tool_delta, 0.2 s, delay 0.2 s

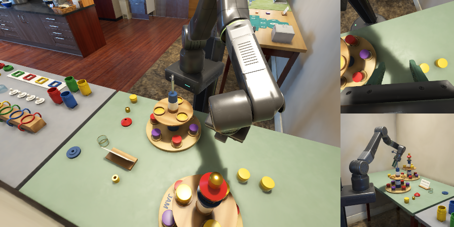R 176 433 328, 28 87 41, 83 0 -56, 56. Base. Camera 626, -2 72 70, 100 3 0

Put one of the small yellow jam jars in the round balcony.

R449581557516493471500
